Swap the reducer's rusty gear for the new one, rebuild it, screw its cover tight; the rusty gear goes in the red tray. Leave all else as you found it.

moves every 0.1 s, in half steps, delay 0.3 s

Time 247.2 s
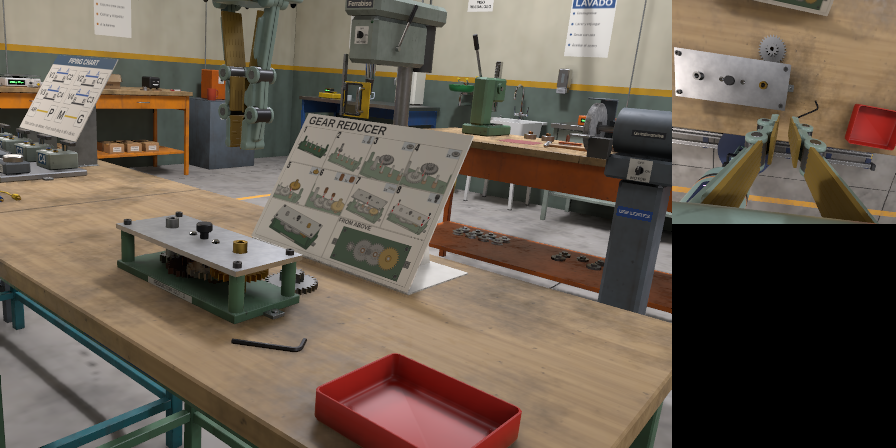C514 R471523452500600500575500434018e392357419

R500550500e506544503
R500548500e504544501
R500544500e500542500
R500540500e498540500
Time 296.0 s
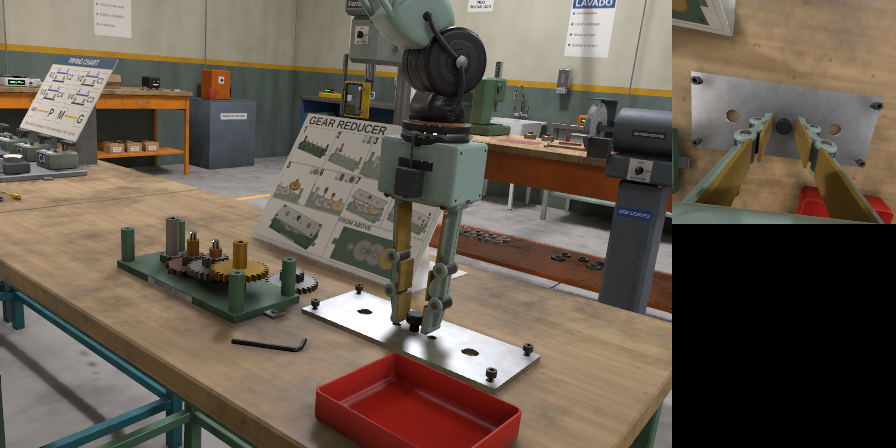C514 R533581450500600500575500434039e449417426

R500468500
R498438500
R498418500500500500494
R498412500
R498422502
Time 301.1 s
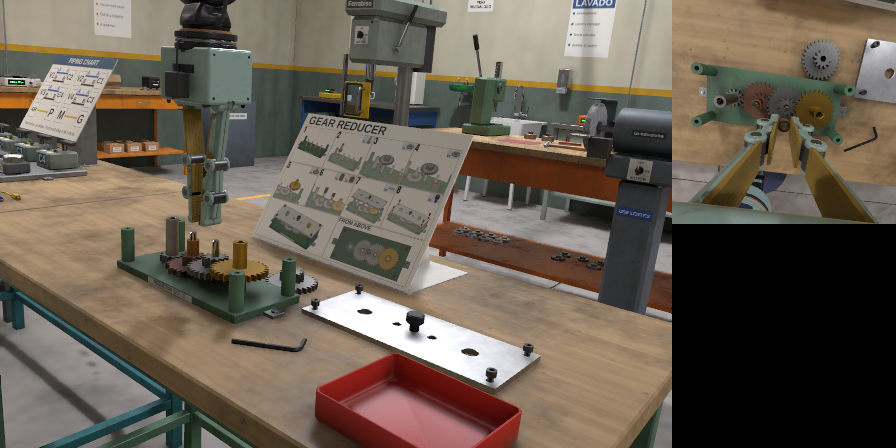C514 R449557476501600501575500434019e388378433

R468526470
R486554488
R496578497
R502590500
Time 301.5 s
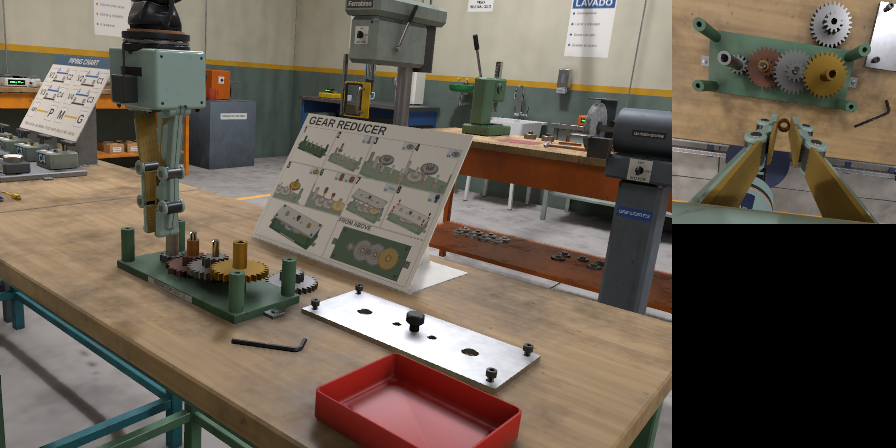C514 R437560465501600502575500434019e384375429

R500584500
R500562500
R500538500
R498518500
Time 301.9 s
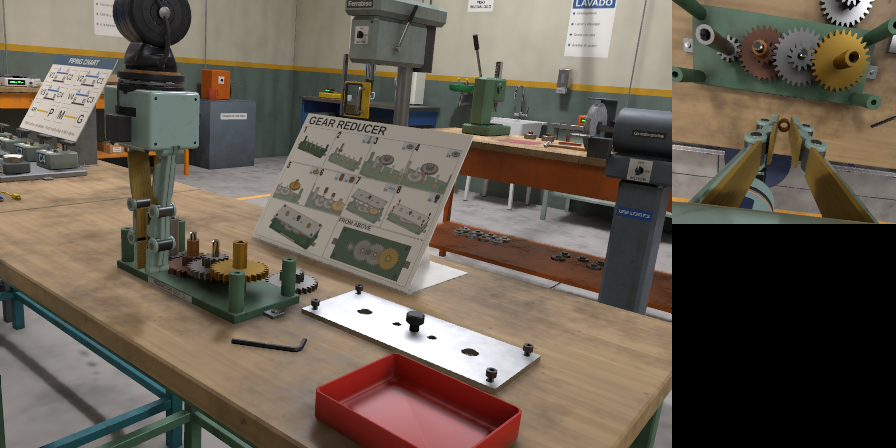C514 R436577464499600500575500434019e400385440

R500510500
R500504500
hold
hold
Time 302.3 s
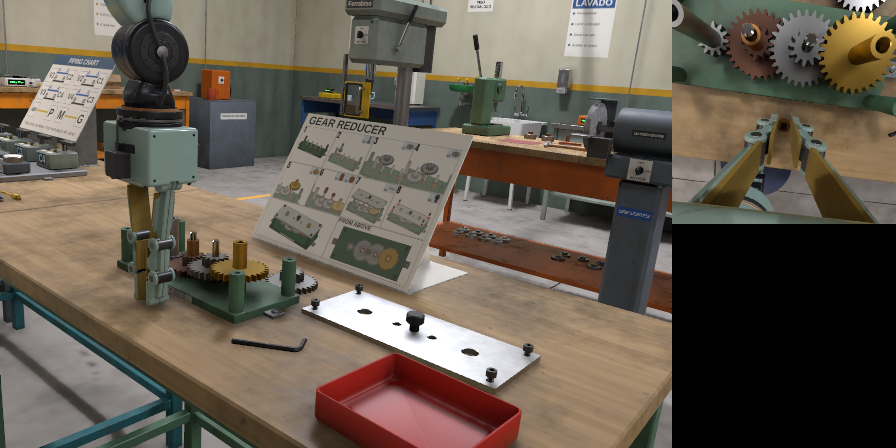C514 R436585464500600500575500434019e405388443

R500502500500500500514
hold
hold
hold
hold
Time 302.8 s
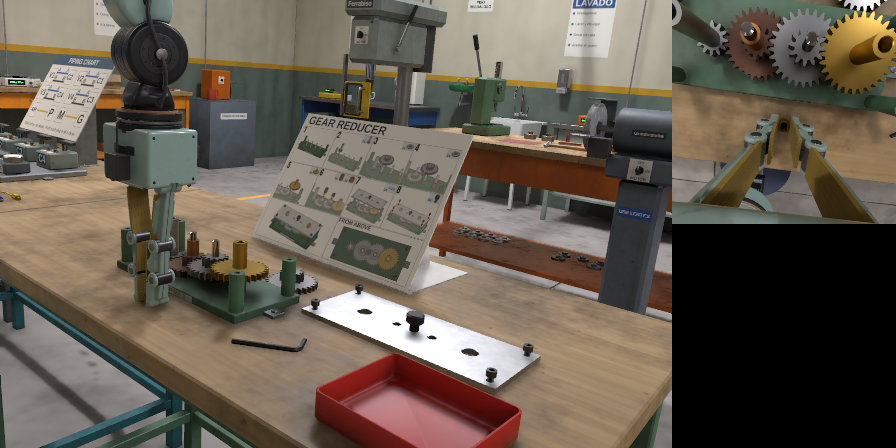C514 R436585464500600500575500434021e405388443

hold
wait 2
R500486500
R500468500
R500442500
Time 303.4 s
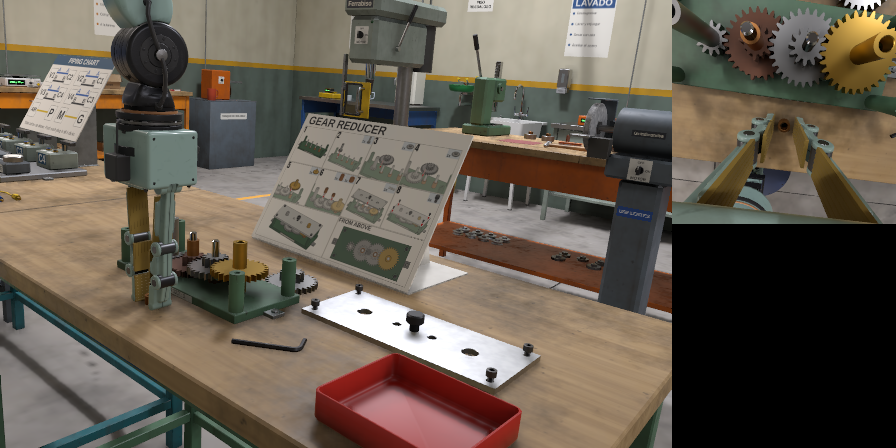C514 R436585464500600500575500434033e405388443

R500420500
R498408498
R500410500
R503430507
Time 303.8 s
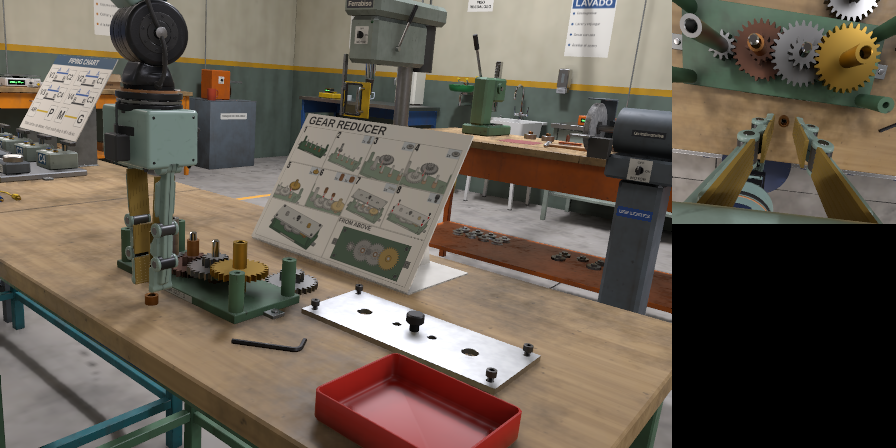C514 R436573464501600500575500434033e395381436

R505454517
R514482537
R519500556
R524510577
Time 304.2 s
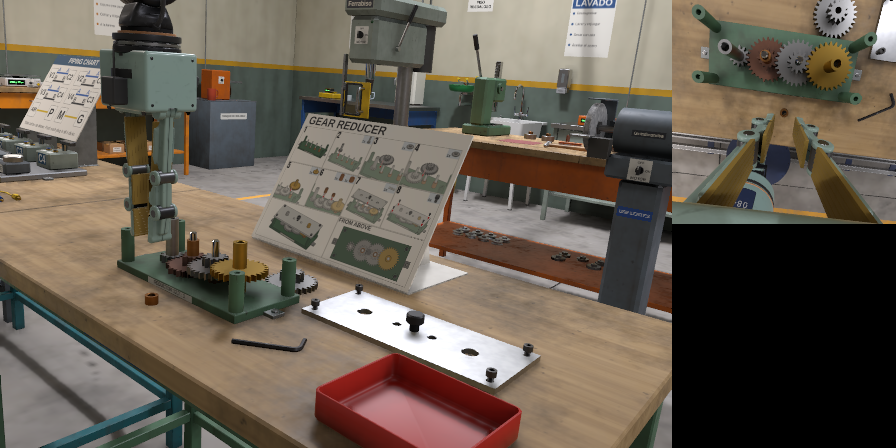C514 R436557465501600501575500434033e382374428

R526510587
R527510583
R523510571
R516508551
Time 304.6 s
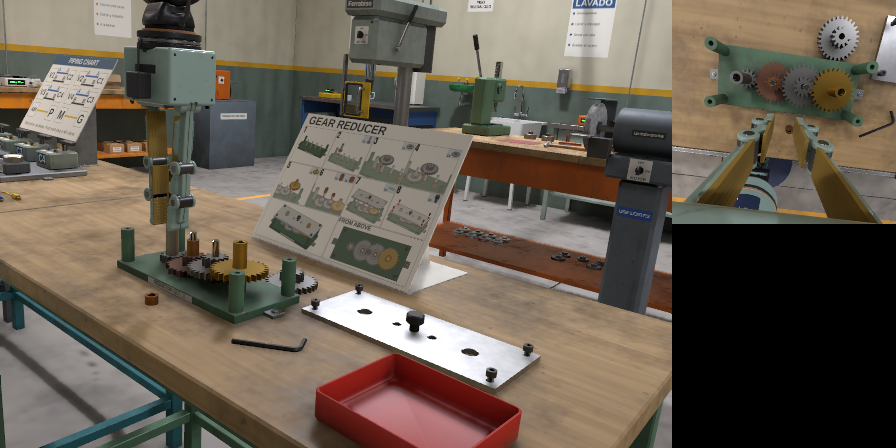C514 R441558481500600499575499434033e387379437

R511508532
R504518513
R502532502
R500544500
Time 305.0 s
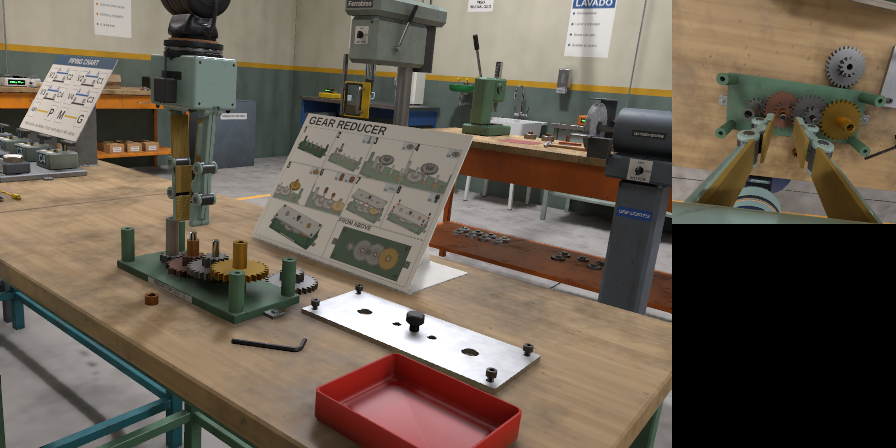C514 R445560492500600499575499434033e391383445

R500546500
R500536500
R500524500
hold
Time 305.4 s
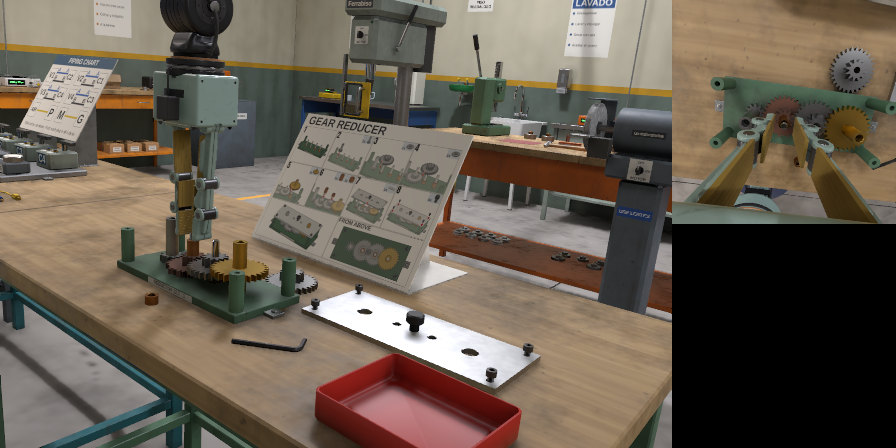C514 R445569493500600500575500434033e396386449

R500502500
hold
R500500500500500500467
hold
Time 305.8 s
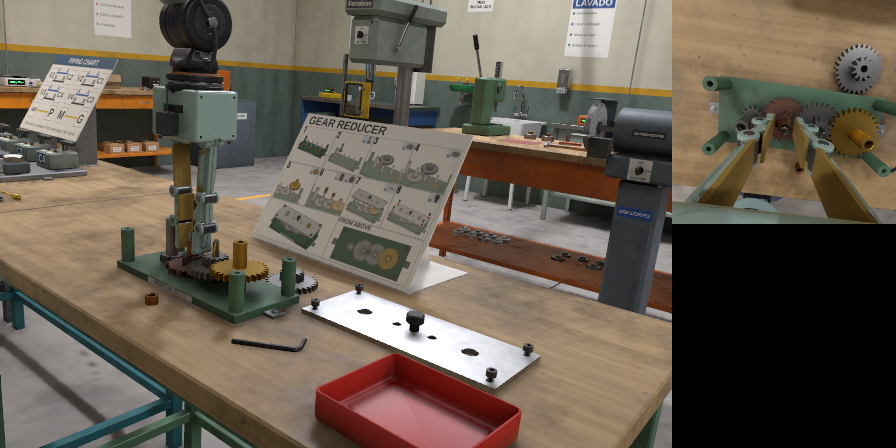C514 R445572493500600500575500434033e397388451

hold
hold
hold
hold
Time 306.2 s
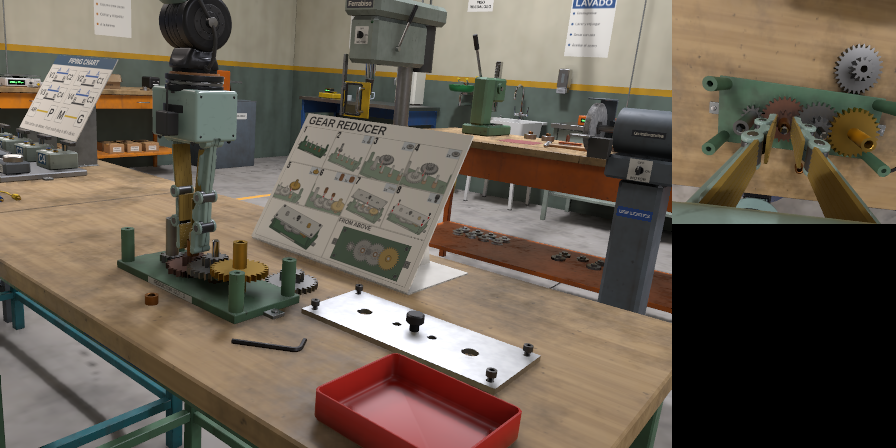C514 R445572493500600500575500434019e397388451

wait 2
R500486500
R500466500
R500438500
R500424502
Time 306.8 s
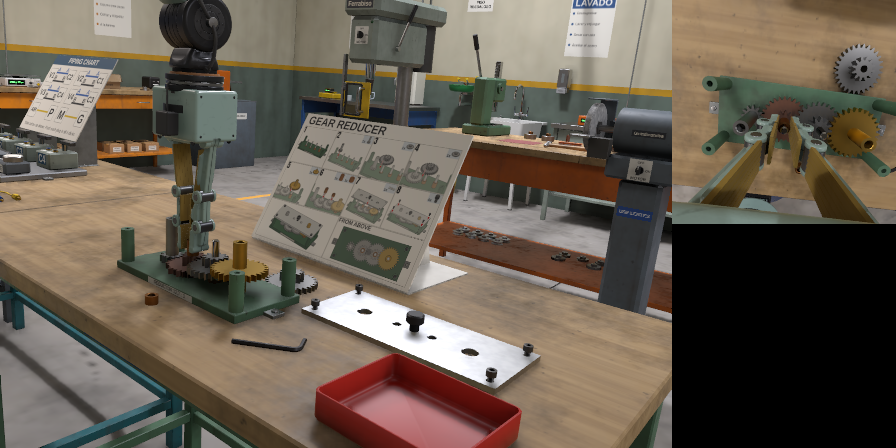C514 R445571493500600500575500434019e397387450

R501434508
R501458520
R505484543
R507500566
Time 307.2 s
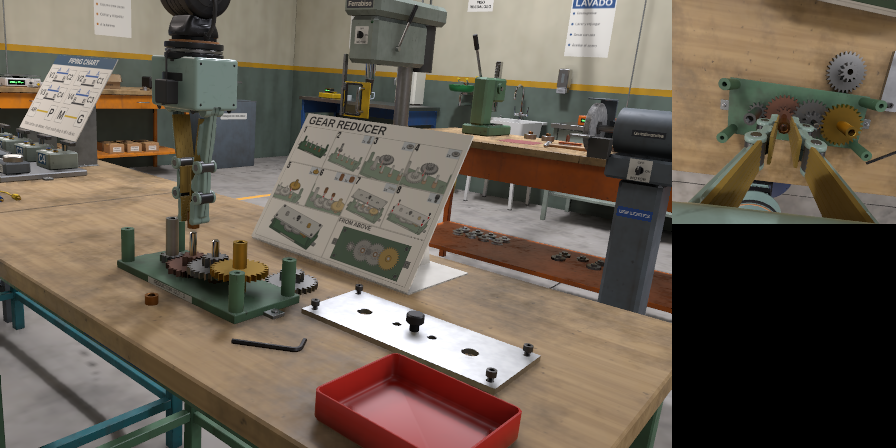C514 R445557494501600501575500434019e388381443

R510508589
R510508599
R508508597
R507510582
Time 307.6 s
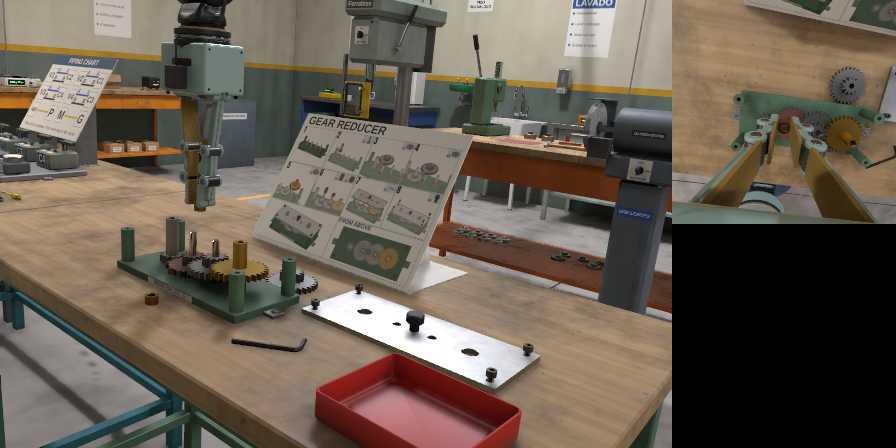C514 R446555507500600499575499434019e389384451

R507516558
R504530535
R501556516
R499580504
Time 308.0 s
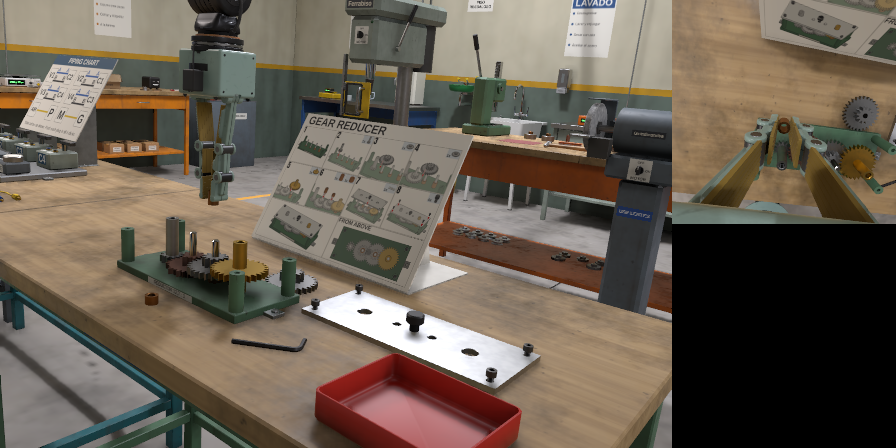C514 R448557525500600498575499434019e392391462

R500588498
R500580498
R500560498
R500538498
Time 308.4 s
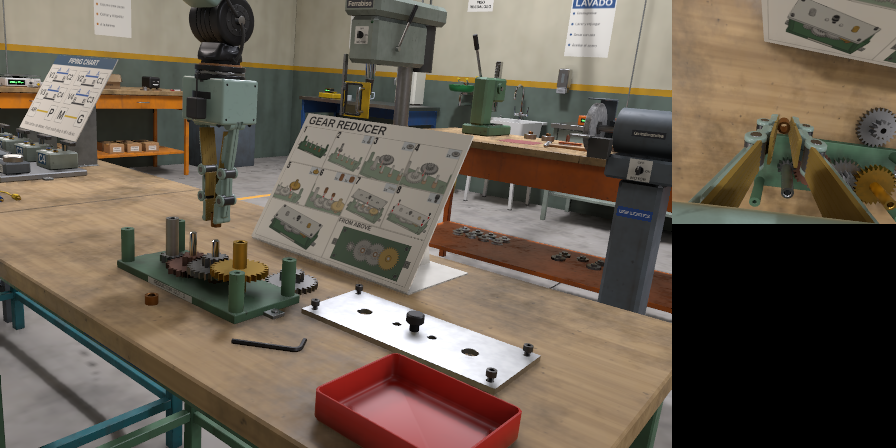C514 R448573527500600499575500434019e399398470

R500518498
R500510500
hold
hold
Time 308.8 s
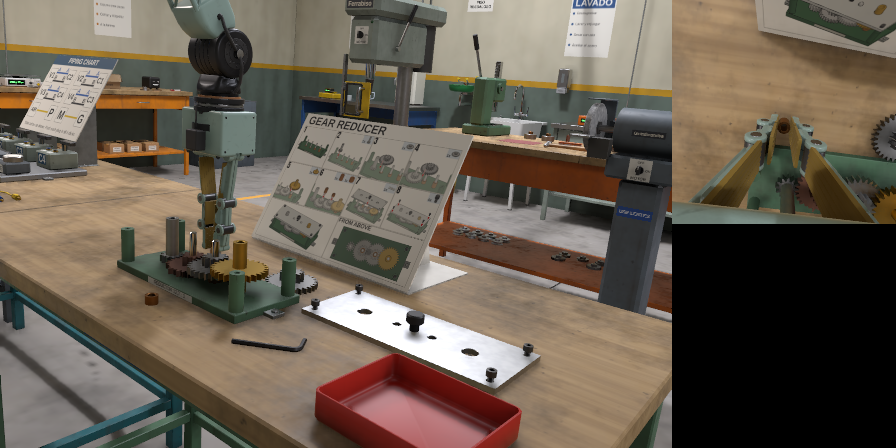C514 R448582527500600500575500434019e402402474

R500500498500500500514
hold
hold
hold
hold
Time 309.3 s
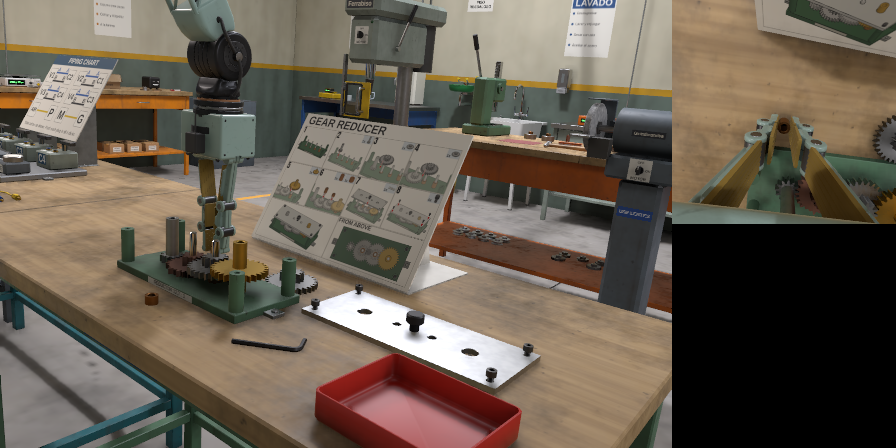C514 R448583527500600500575500434020e403402474

hold
R500486500
R500466500
R498436500
R500414502500500500503
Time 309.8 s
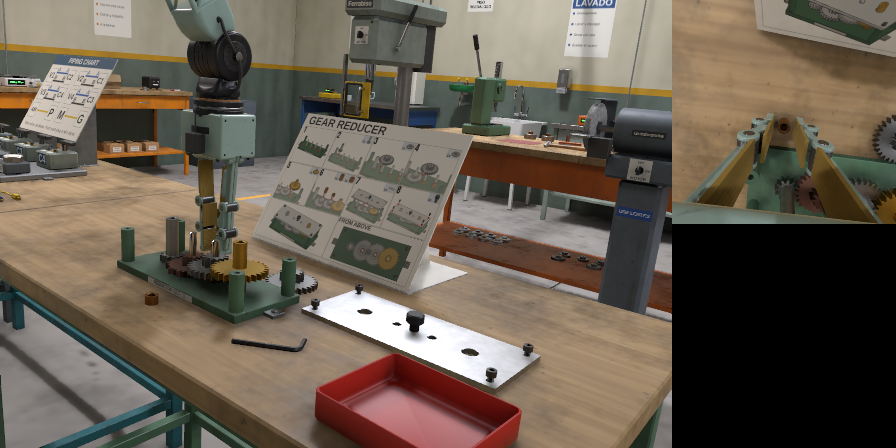C514 R448583527500600500575500434033e402402474

R500406500
R501416496
R504444487
R511470471
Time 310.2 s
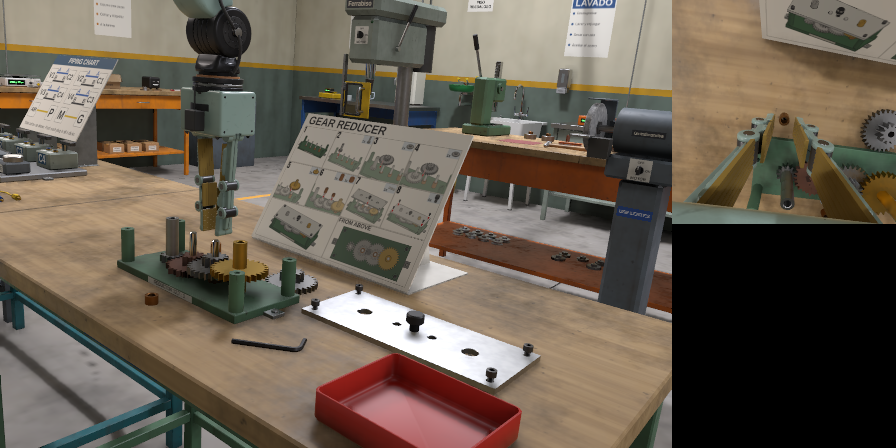C514 R448567527501600501575500434033e395393466

R521492449
R526502427
R533506410
R537506401
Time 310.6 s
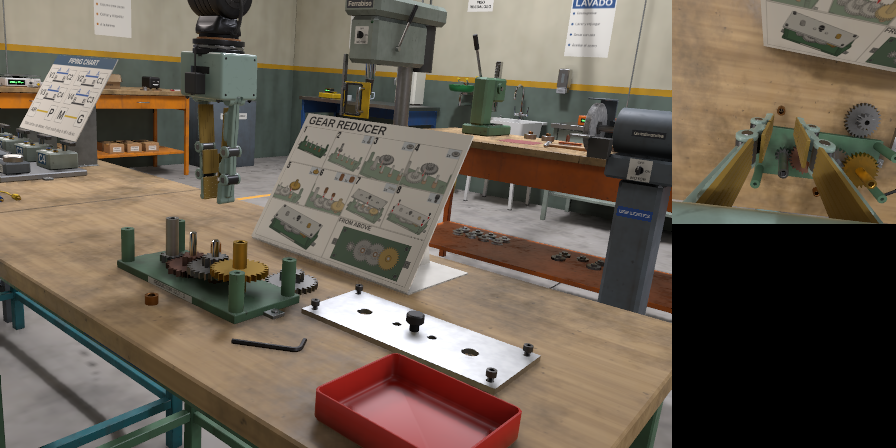C514 R449557522501600501575500434036e393389458

R535506396
R535506398
R537506401
R534506402
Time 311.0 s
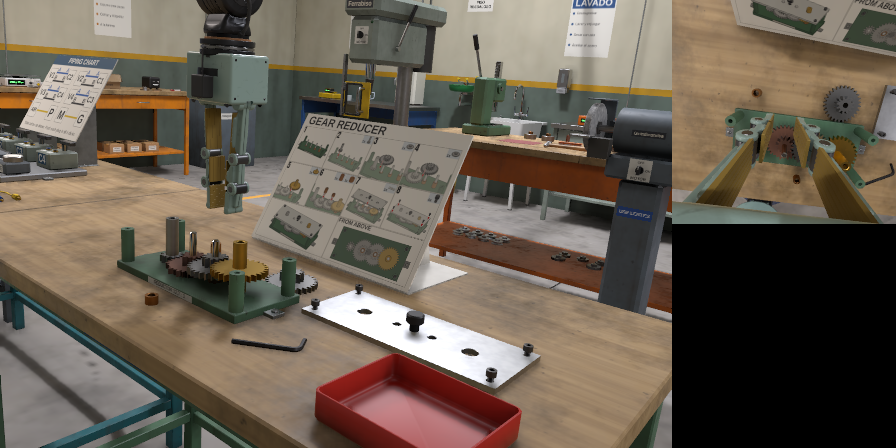C514 R457558502500600502575501434036e397386447

R530506418
R523506435
R515506460
R508510479
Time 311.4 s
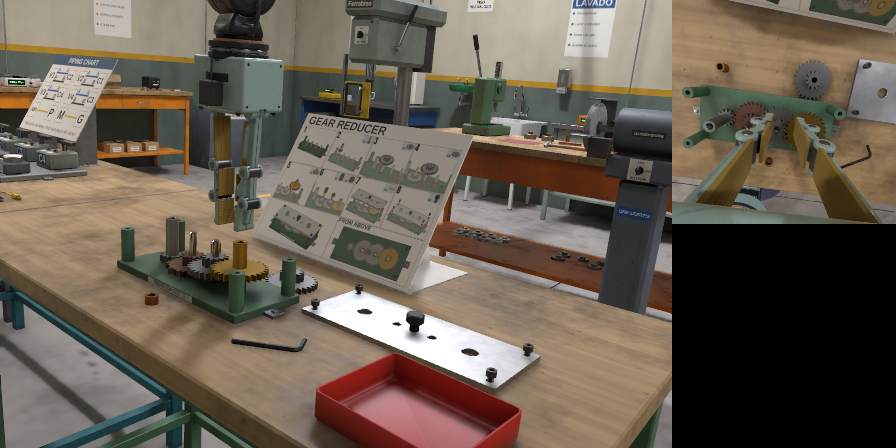C514 R464559481499600502575502434036e401384437

R503524492
R500536498
R500534502
R500524502
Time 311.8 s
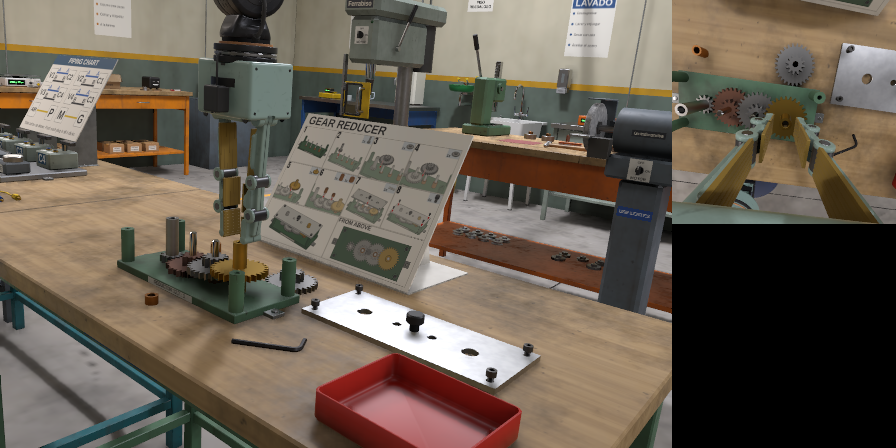C514 R467561473500600501575501434036e404385435

R500510500
hold
hold
R500500500500500500464
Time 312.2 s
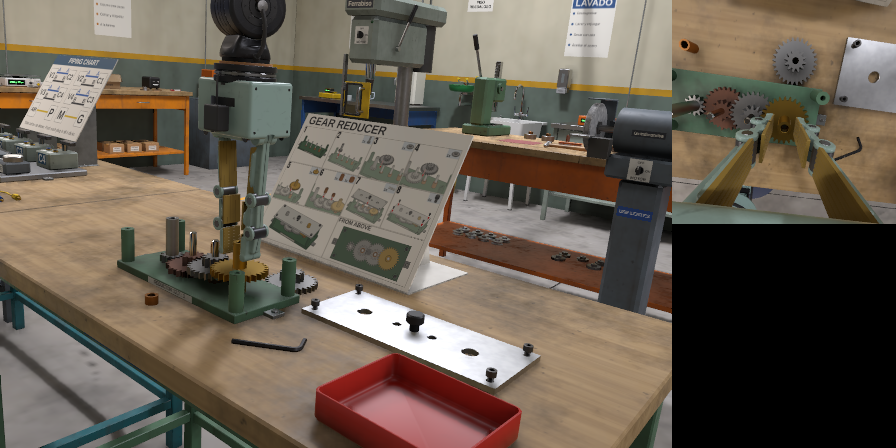C514 R467568473500600500575500434036e407388438

hold
hold
hold
hold
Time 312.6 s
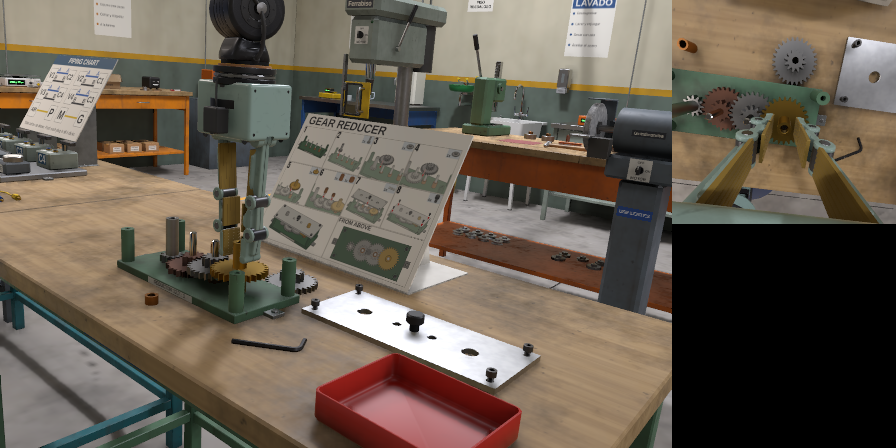C514 R467568473500600500575500434030e407388438

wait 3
R500486500
R500468500
R500438500
R500420500
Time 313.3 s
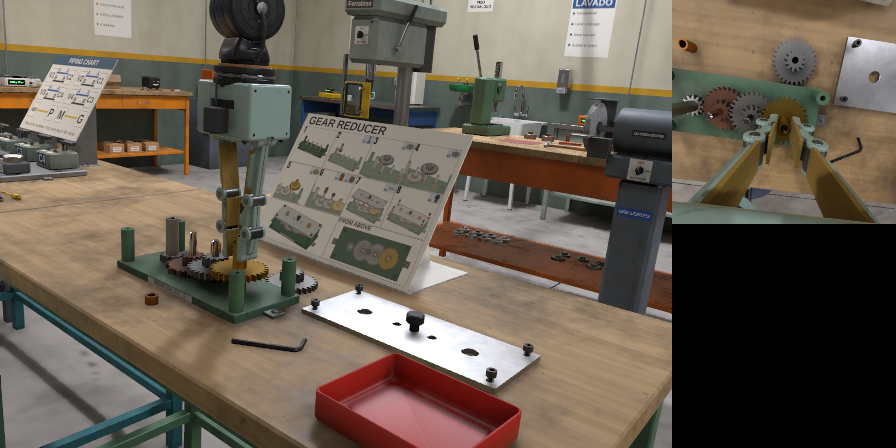C514 R467567473500600500575500434021e407387437

R495430493
R490452484
R479476466
R464492445
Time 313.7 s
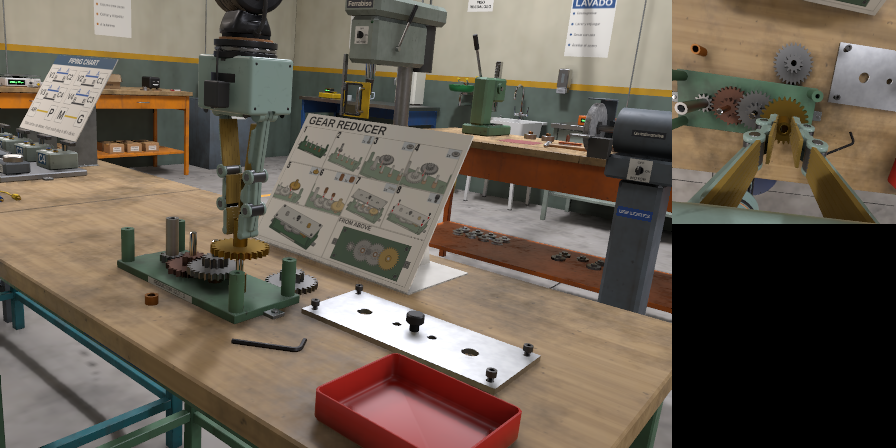C514 R467554473500600500575500434021e398381432

R453504427
R447504416
R450504421
R456504434
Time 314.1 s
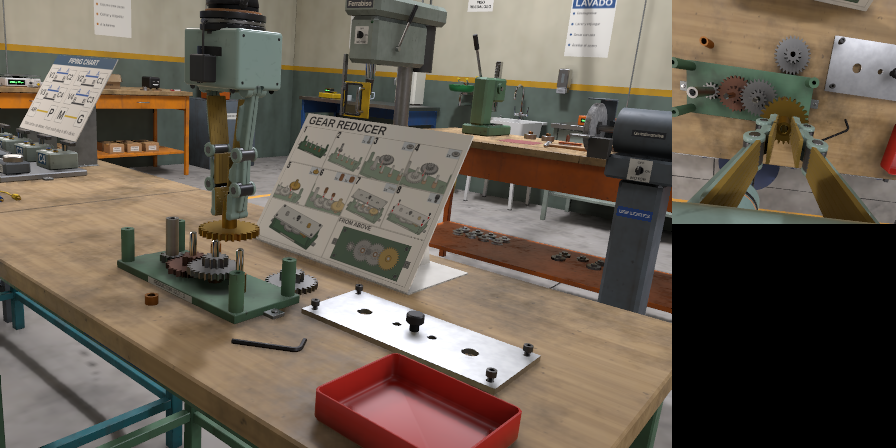C514 R461551464501600501575500434021e391377424

R469514454
R482528473
R494556489
R499578496
